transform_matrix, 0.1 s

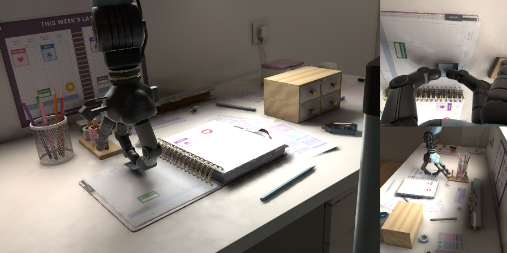R 463 -42 24, 0 0 -100, 98 -20 0, 9, tips 0 -17 158, 30 124 157, 0 15 160, -30 125 157. Base. Camera -101 385 361, 65 -68 -36, -74 -66 -9
matrix: 0.199 0.980 0.000 0.463 0.980 -0.199 -0.003 -0.042 -0.003 0.000 -1.000 0.024; gripper: 0.009; thumb: 0.000 -0.017 0.158; index: 0.030 0.124 0.157; middle: 0.000 0.015 0.160; ring: -0.030 0.125 0.157
base: 0.000 0.000 0.000

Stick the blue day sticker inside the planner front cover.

matrix: 0.207 0.978 -0.009 0.461 0.978 -0.207 -0.004 -0.044 -0.006 -0.008 -1.000 0.014; middle: 0.000 0.014 0.159; ring: -0.030 0.125 0.156
